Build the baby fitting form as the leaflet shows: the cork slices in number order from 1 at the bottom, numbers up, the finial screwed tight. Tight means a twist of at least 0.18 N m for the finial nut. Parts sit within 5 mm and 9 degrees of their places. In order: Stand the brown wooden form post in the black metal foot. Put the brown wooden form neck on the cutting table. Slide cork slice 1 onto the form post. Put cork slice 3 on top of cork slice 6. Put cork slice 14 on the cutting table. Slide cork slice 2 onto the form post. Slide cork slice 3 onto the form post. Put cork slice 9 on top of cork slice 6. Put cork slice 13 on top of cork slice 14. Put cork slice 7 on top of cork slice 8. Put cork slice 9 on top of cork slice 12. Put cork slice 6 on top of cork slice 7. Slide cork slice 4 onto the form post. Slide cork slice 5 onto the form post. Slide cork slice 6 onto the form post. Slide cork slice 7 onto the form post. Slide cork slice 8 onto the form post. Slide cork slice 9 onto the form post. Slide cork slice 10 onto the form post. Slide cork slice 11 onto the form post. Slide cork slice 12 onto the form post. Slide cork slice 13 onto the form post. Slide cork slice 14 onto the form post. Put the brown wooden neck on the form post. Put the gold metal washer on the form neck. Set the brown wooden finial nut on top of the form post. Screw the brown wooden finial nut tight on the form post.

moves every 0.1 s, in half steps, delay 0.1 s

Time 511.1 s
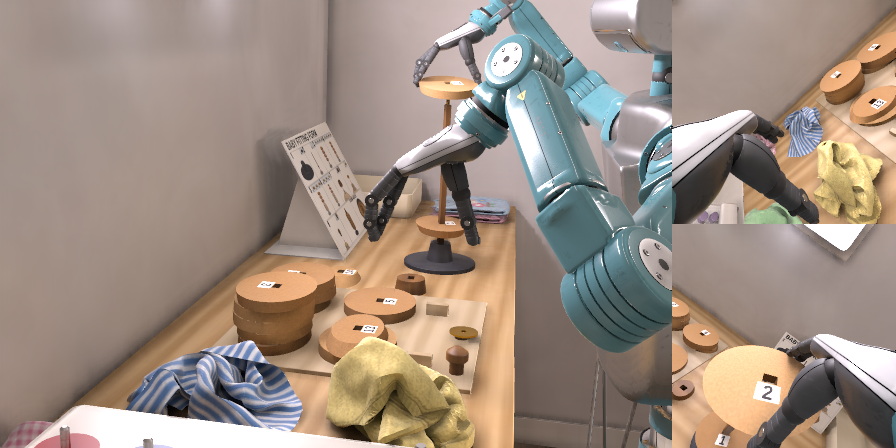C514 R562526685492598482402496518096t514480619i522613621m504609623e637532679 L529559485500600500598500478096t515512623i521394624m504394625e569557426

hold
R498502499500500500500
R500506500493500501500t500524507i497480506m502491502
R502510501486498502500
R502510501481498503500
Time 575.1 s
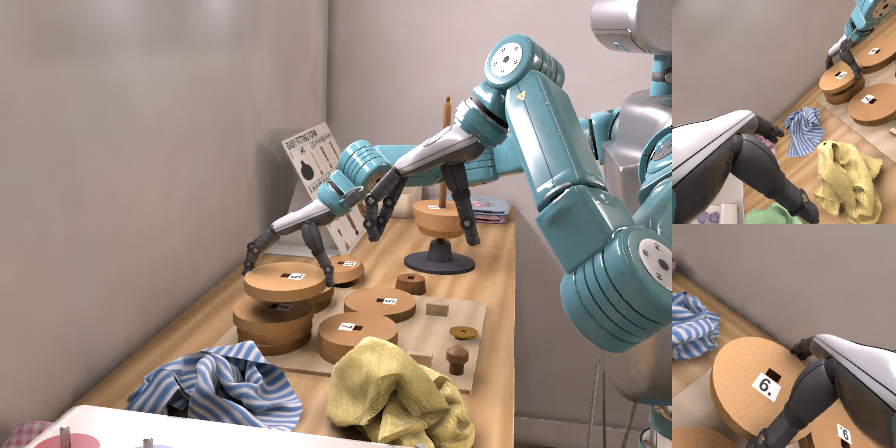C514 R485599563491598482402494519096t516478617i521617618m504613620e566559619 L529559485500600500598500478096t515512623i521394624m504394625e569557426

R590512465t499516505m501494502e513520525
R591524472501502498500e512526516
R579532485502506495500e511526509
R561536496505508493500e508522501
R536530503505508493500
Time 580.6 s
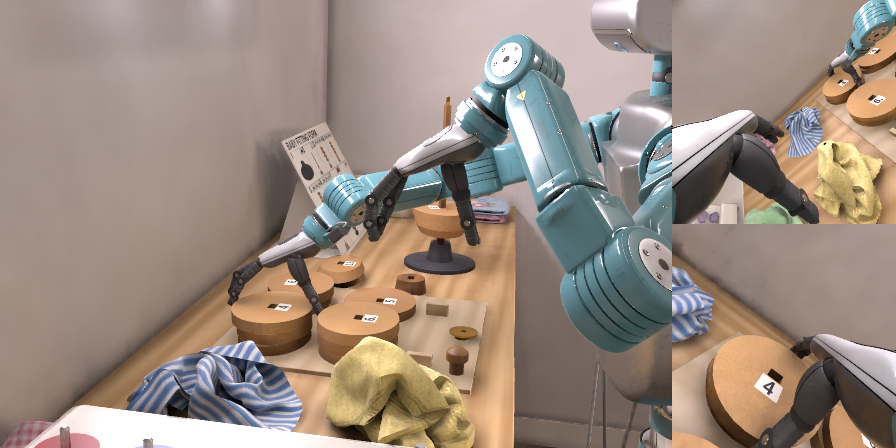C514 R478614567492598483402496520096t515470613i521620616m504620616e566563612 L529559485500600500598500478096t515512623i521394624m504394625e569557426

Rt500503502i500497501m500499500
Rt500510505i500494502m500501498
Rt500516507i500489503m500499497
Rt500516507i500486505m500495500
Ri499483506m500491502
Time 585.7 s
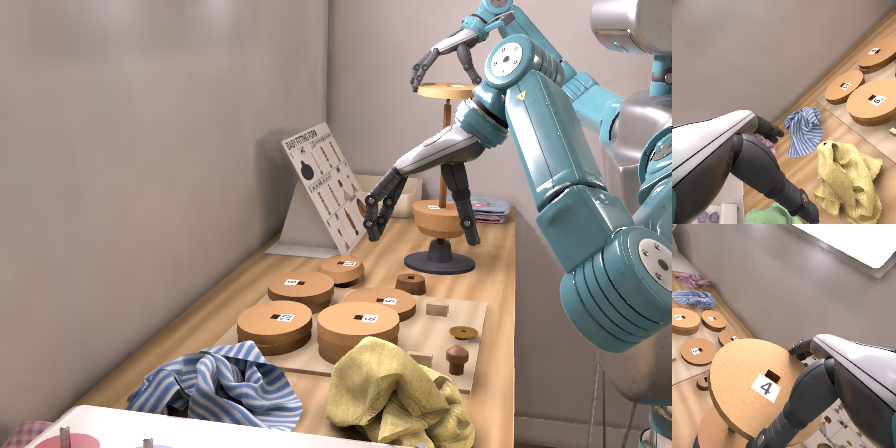C514 R562530685497597477401494487096t516478617i521617618m504613622e632533679 L529559485500600500598500478096t515512623i521394624m504394625e569557426

R500508500
R500508500
R500508500
R500508500
R500506500
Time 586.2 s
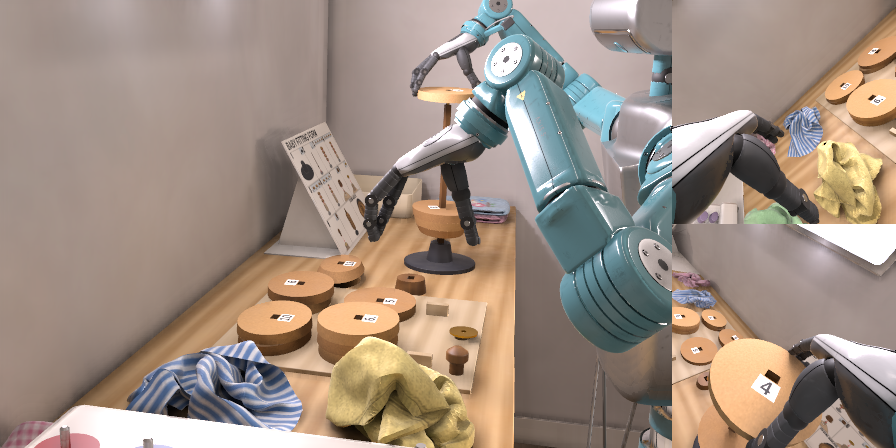C514 R562532685497597477401494487096t516478617i521617618m504613622e634534679 L529559485500600500598500478096t515512623i521394624m504394625e569557426

hold
hold
R501510498
R501520498
R500524500i497479507
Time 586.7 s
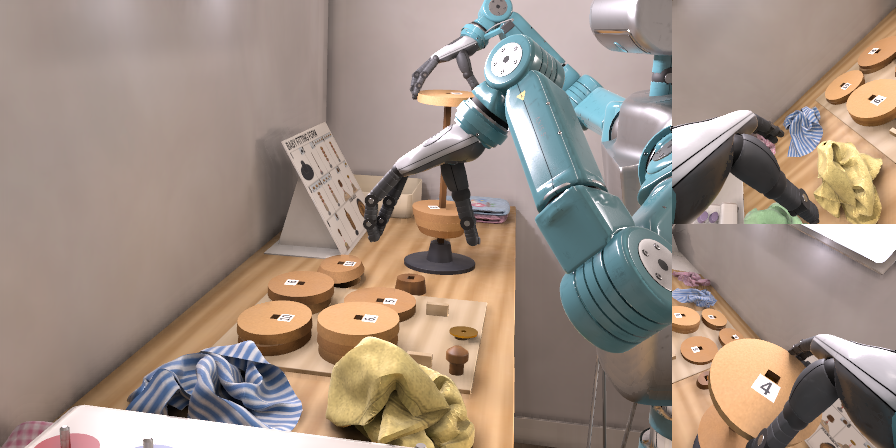C514 R562534685497597477401494487096t516478617i521617618m504613622e635535679 L529559485500600500598500478096t515512623i521394624m504394625e569557426

R500528500
R500546500
R500566500
R501578503
R502582501
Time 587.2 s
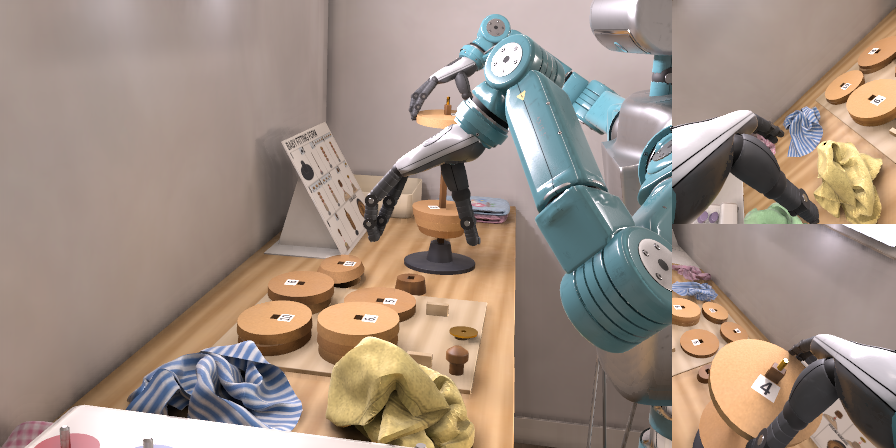C514 R562546685497597477401494487096t516478617i521617618m504613622e643537679 L529559485500600500598500478096t515512623i521394624m504394625e569557426

R500584500499500502500
R500584500
R500584500
R500584500
R500584500
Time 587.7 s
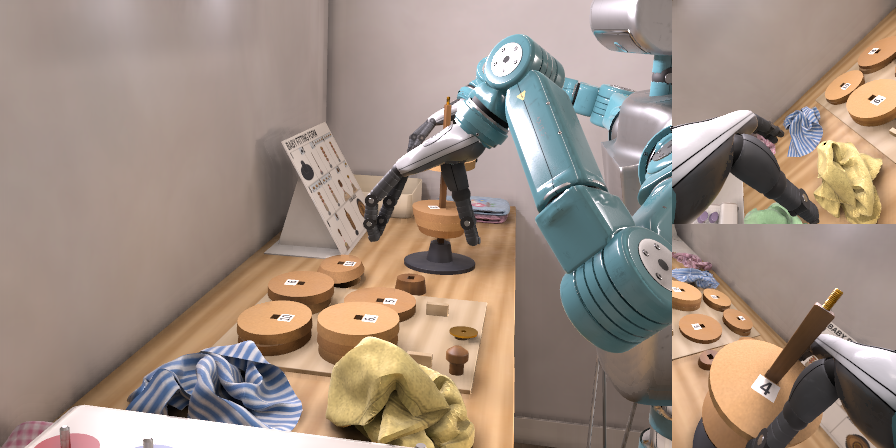C514 R562569685496597477401493487096t516478617i521617618m504612622e652537678 L529559485500600500598500478096t515512623i521394624m504394625e569557426

R502582501
R502574501
R500564500
R500548500
R500530500
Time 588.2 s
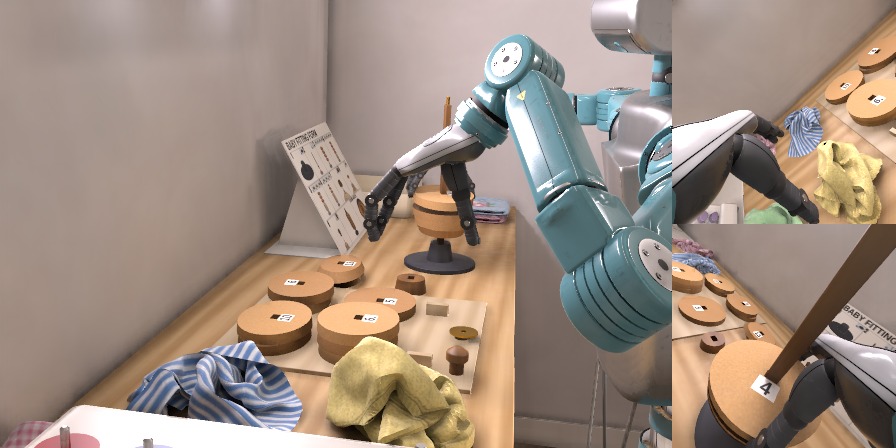C514 R562589685496597477401493487096t516478617i521617618m504612622e654538678 L529559485500600500598500478096t515512623i521394624m504394625e569557426

R500514500
hold
hold
Rt501504502i499490504m501495501
Rt499500500i500500501m500500501
Rt499499499i500501499m500501499
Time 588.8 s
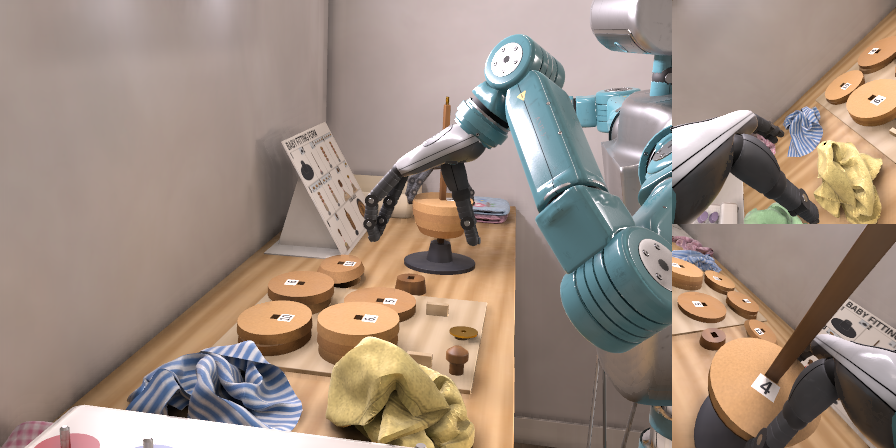C514 R562591685496597477401493487096t517477617i521617618m504613622e653538678 L529559485500600500598500478096t515512623i521394624m504394625e569557426

Rt503498499i500501499m500501499
Rt500497499i500503498m500501498
Rt500497498i500505496m500502498
Rt497494496i500508493m500507494
Rt500493494i500501495m501508494
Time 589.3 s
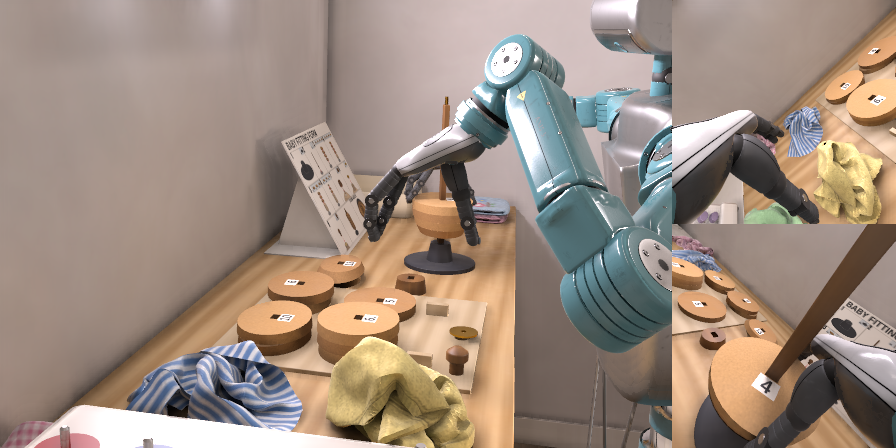C514 R562592685496597477401493487096t517474615i521621617m503616620e653538678 L529559485500600500598500478096t515512623i521394624m504394625e569557426

Rt496494494i500506492
Rt498499499i501502496
Rt499502502i500500499
Rt500502502i500497503
Rt501501501
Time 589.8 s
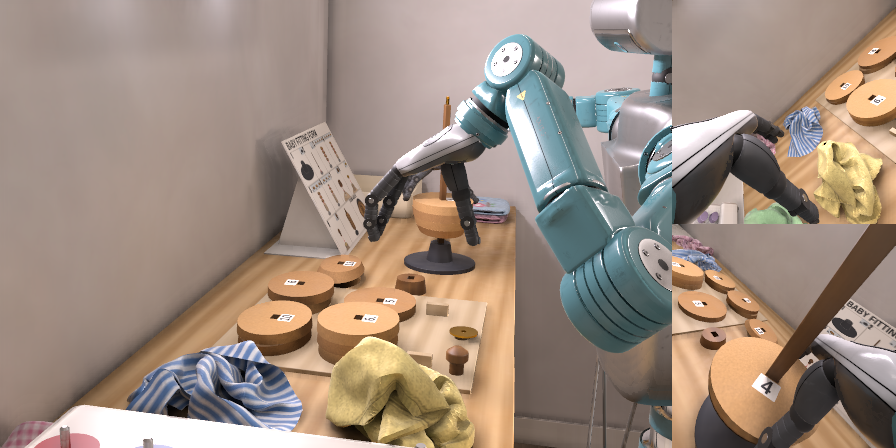C514 R562592685496597477401493487096t515469612i521625611m504623614e653538678 L529559485500600500598500478096t515512623i521394624m504394625e569557426

Rt500501500m500499500
hold
R500498500
R500478500
R500446500
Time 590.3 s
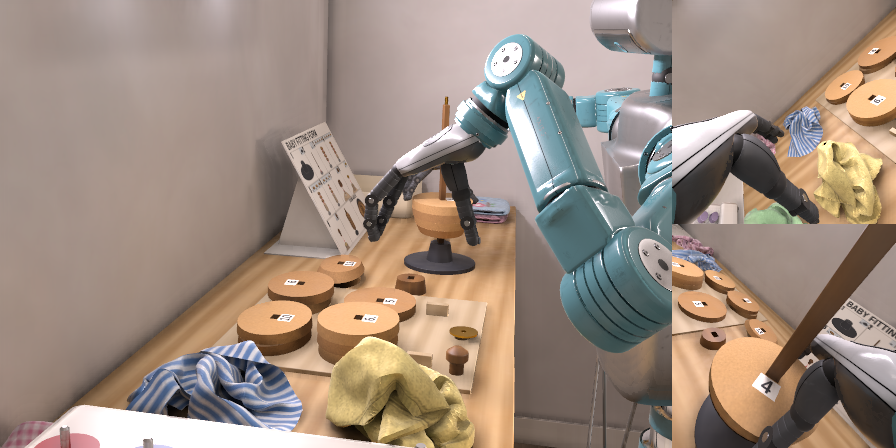C514 R562591685496597477401493487096t515470612i521622614m504623614e653538678 L529559485500600500598500478096t515512623i521394624m504394625e569557426

R500416500t500501501
R500398500
R500392500
R498390499
R500390500
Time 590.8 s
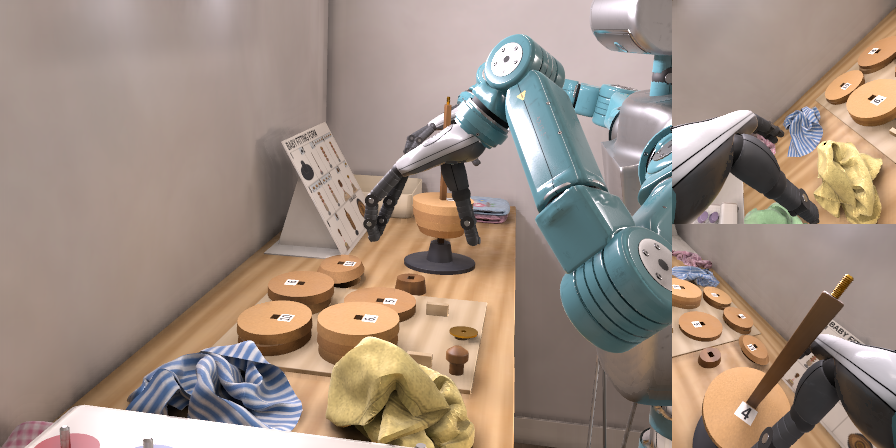C514 R562567685496597477401493487096t515471613i521622614m504623614e653537678 L529559485500600500598500478096t515512623i521394624m504394625e569557426

R500390500
R501402483
R503422453
R505450424
R504484403
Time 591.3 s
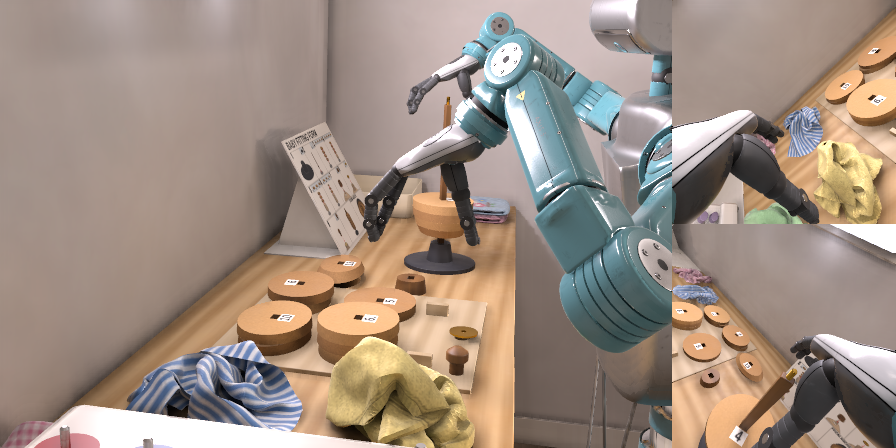C514 R562542679496597477401493487096t515471613i521622614m504623614e644537679 L529559485500600500598500478096t515512623i521394624m504394625e569557426

R494518401500504500500
R480544408500506500500
R468564418500508500500
R462576428498510499500
R460580432498510499500
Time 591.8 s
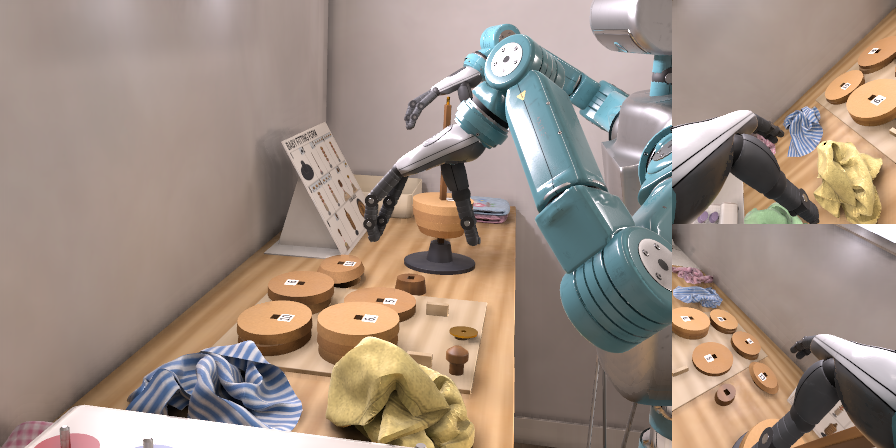C514 R558550655496598479400494492096t515471613i521622614m504623614e648537679 L529559485500600500598500478096t515512623i521394624m504394625e569557426

R457582433500510500500
R457580433502510501500e461514505
R459580434500510500500e455516502
R459578434500510500500e444522499
R459580434503510499500e432532496
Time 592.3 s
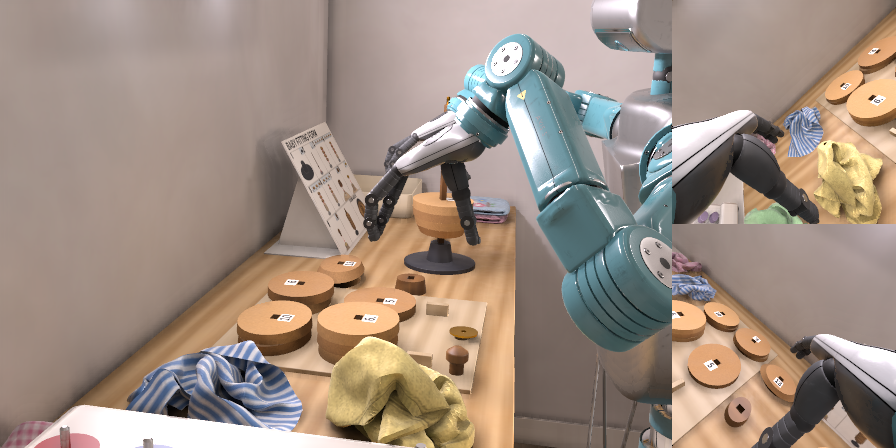C514 R547572637495598479400495502096t515471613i521622614m504623614e639541679 L529559485500600500598500478096t515512623i521394624m504394625e569556426

R457580433503510499500e425538491
R457578433502510501500e425542486
R459578434502510501500
R459578436500512500500
R459580436500512500500
